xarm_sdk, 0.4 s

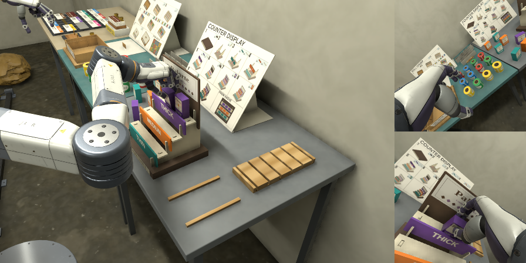R 600 -256 203, 41 -10 -91, 88 -20 42, 20, tips 14 28 124, 23 63 125, 6 64 125, -10 43 56, -22 42 51. L 482 395 273, 16 -7 -98, -91 37 -18, 76, tips 15 -1 125, 24 -92 125, 6 -92 125, -10 -40 66, -21 -39 59. Base. Camera 91 -929 664, 55 59 -59, 73 -68 0
right.set_servo_cartesian([599.6, -256.0, 202.5, 154.9, 0.2, 77.1])
right.set_gripper_position(181)
right.move_thumb(14.0, 28.2, 124.2)
right.move_index(23.2, 63.4, 125.1)
right.move_middle(6.2, 63.8, 125.1)
right.move_ring(-10.0, 42.8, 55.9)
right.move_little(-21.7, 41.6, 50.7)
left.set_servo_cartesian([482.4, 395.0, 273.1, -169.8, -0.2, -111.9])
left.set_gripper_position(675)
left.move_thumb(15.0, -1.2, 124.6)
left.move_index(23.8, -92.4, 125.3)
left.move_middle(6.0, -92.5, 124.9)
left.move_ring(-10.1, -40.3, 65.9)
left.move_little(-21.4, -39.3, 59.2)
base.move(0.0, 0.0, 0.0)

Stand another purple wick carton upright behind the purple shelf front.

right.set_servo_cartesian([599.5, -255.9, 202.6, 154.9, 0.3, 77.1])
right.set_gripper_position(195)
right.move_thumb(14.0, 26.0, 124.2)
right.move_index(23.3, 65.4, 125.1)
right.move_middle(6.3, 65.8, 125.1)
right.move_ring(-10.1, 43.1, 55.7)
right.move_little(-21.3, 41.6, 50.6)
left.set_servo_cartesian([482.6, 395.3, 273.0, -169.8, -0.2, -111.9])
left.set_gripper_position(672)
left.move_thumb(15.1, -1.4, 123.8)
left.move_index(23.8, -92.6, 125.3)
left.move_middle(6.0, -92.6, 124.9)
left.move_ring(-10.1, -40.2, 65.7)
left.move_little(-21.2, -39.1, 58.9)
base.move(0.0, -0.1, 0.0)
